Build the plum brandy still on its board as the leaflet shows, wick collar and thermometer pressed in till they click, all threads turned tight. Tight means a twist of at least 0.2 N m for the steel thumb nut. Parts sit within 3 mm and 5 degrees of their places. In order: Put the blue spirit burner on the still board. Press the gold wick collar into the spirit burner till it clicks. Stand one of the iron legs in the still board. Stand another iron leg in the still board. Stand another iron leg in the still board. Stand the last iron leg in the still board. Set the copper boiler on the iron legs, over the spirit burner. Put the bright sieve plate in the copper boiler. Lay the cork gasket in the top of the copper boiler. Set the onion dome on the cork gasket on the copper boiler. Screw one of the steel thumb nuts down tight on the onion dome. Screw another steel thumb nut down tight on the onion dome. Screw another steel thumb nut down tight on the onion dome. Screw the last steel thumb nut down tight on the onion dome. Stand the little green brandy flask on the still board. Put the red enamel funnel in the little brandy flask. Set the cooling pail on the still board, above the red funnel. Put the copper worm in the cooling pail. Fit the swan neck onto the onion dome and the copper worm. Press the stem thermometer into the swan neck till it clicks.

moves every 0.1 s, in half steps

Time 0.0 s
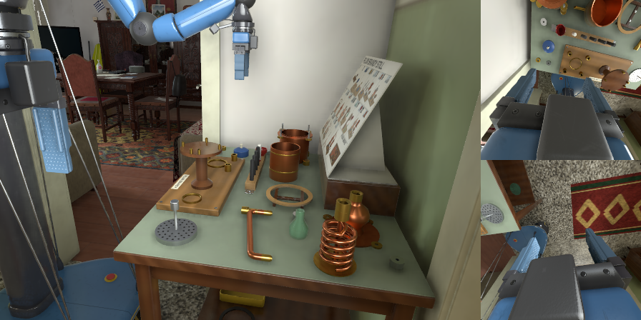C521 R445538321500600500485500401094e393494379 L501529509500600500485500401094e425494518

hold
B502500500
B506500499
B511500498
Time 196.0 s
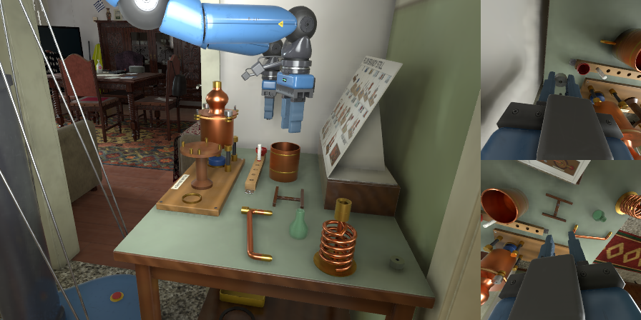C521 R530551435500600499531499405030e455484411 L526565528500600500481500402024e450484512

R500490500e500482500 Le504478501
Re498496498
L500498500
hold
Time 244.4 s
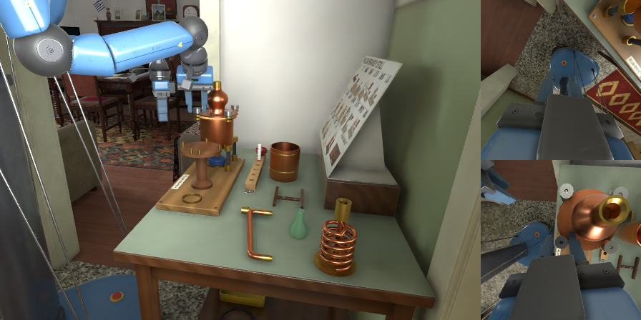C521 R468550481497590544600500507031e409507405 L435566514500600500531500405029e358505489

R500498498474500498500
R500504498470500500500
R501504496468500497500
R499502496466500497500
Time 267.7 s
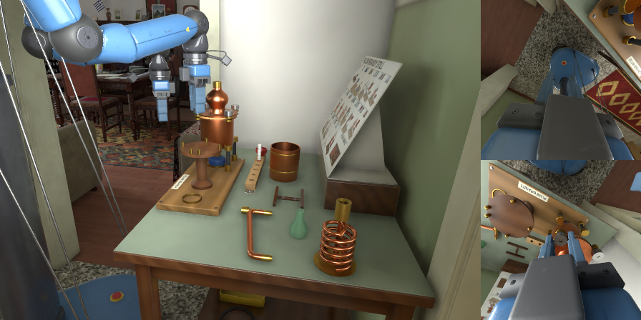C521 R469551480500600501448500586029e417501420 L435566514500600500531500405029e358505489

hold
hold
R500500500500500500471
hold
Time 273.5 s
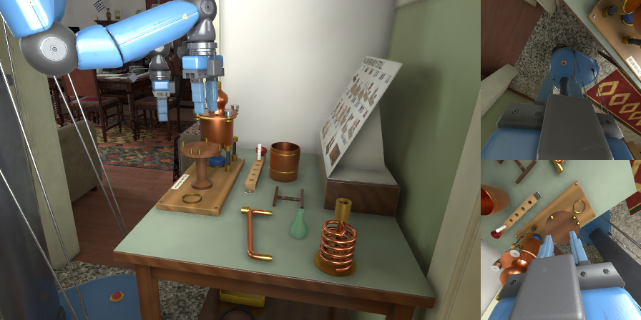C521 R480544443505600496441500419034e412507403 L435566514500600500531500405029e358505489

R552500409497474495500
R562500412497474495500
R571500417497474493500
R578500425497474493500
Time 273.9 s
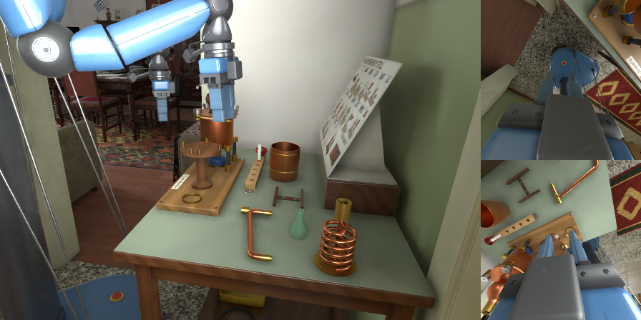C521 R493544423509599496458501409034e415506399 L435566514500600500531500405029e358505489

R583500433497474495500
R590500440497474493500
R593502447497474493500
R594506451499472494500
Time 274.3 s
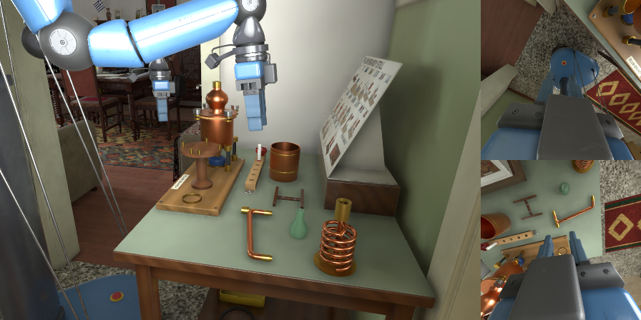C521 R512544410514599497477500403034e427503397 L435566514500600500531500405029e358505489

R594518453499472494500
R590532455499474494500
R572548462499476494500
R554560474499478494500
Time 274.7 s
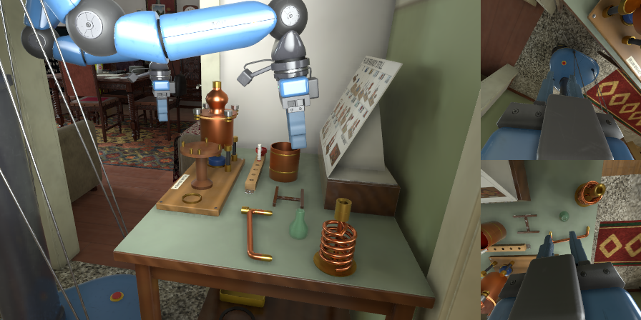C521 R530551400518598500497500400034e440496394 L435566514500600500531500405029e358505489

R532558489501482494500
R512544498501488496500
R502526502500494498500
R502508502500498498500
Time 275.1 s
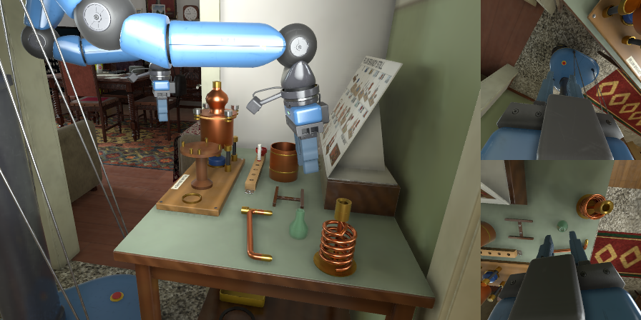C521 R535561398520598502507500400034e444494393 L435566514500600500531500405029e358505489

hold
hold
hold
R500508500e498508500 L500506500e502508500
R500522500e498522500 L500522500e502522500
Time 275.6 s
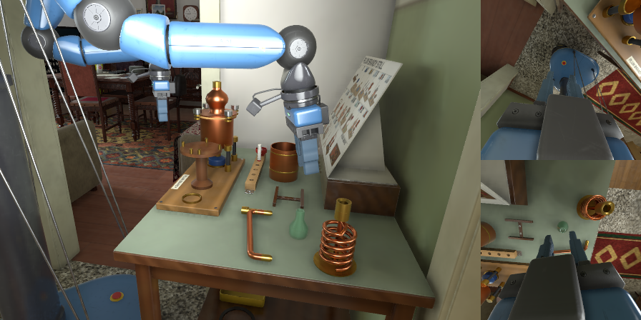C521 R535562398520598502507500400034e443495393 L435566514500600500531500405029e358505489

R498536500e500536500 L500538500e500536500
R500548500e500540500 L500548500e500542500
R500552500e502542500 L500550500e500542500
R500544500e500542500 L500544500e500542500
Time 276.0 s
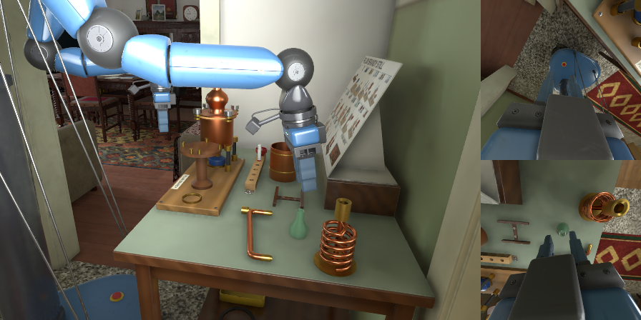C521 R535572398520598502507500400034e444503393 L435577514500600500531500405029e358514489

R500538500e500542500 L500540500e500542500
R500532500e498542500 L500532500e500542500
R500518500e498532500 L500516500e500530500
hold
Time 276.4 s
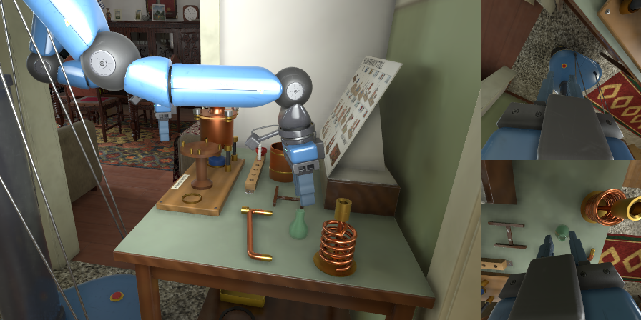C521 R535579398520598502507500400034e443512393 L435583514500600500531500405029e358522489

R500498500 L498500500
hold
hold
R498522502
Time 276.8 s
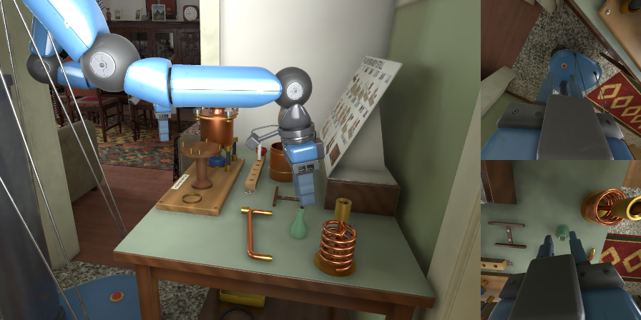C521 R535579398520598502507500400034e443512393 L435583514500600500531500405029e358522489

R498544500
R498548500498498500500
R500540500
R498524500500500498500
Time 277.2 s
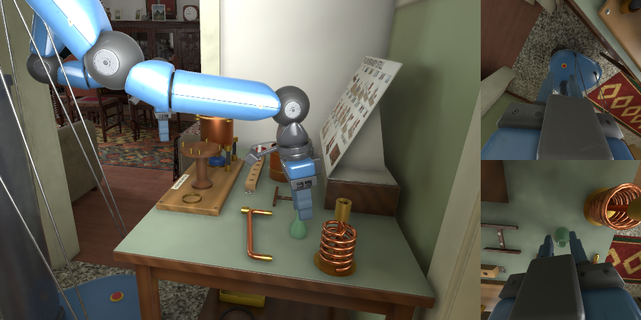C521 R534588398520598501508499400034e445510393 L435583514500600500531500405029e358522489

hold
hold
R500498500500500500496
hold
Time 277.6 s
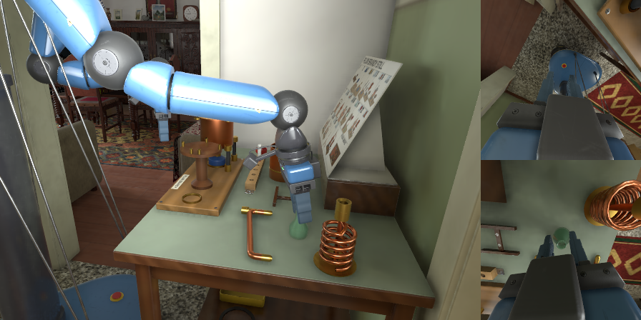C521 R534589398521598501508500400034e445511393 L434583514500600500531500405029e358522489

hold
R500500500500500500496
hold
R500500500500500500496
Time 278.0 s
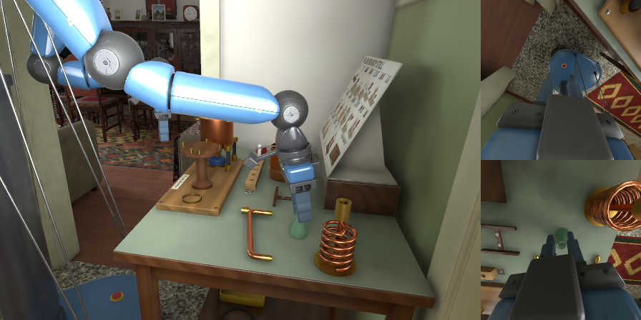C521 R534589398521598501508500400026e445511393 L435583514500600500531500405029e358522489

hold
R500498502500500500496
hold
R500500500500500500496
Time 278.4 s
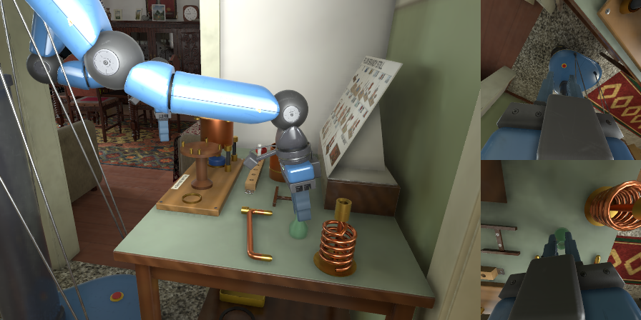C521 R534589398521598501508500400019e445511393 L435583514500600500531500405029e358522489

hold
hold
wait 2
R494476499500496500500
R480454499500490500500
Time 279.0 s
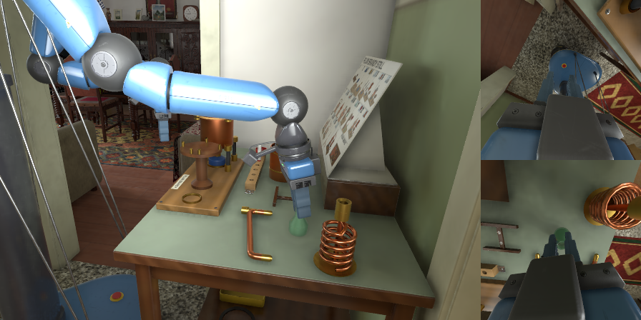C521 R534586398521598502510500400018e444511393 L435583514500600500531500405029e358522489

R446454494500480500500
R412464491500472500500
R394478490500470500500
R390490494500468502500
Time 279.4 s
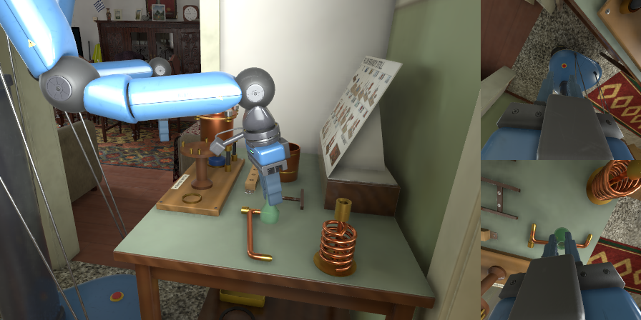C521 R515579396521598506530500405018e426521391 L434583514500600500531500405029e358522489

R389500510500468502500
R392502531500468502500
R401502552500468502500
R409502567500468500500
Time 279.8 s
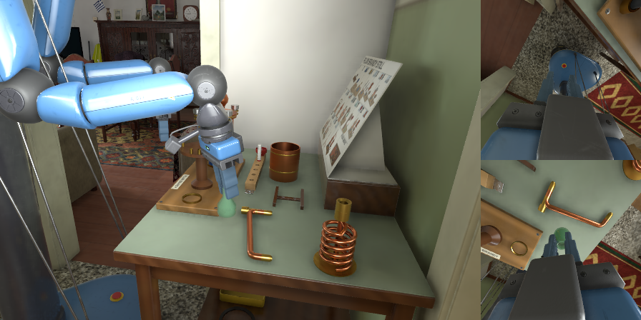C521 R492579404518598510552499414018e404526391 L435583514500600500531500405029e358522489

R416502577500468500500
R425500582502468500500
R435500581502470502500
R444502577502474502500
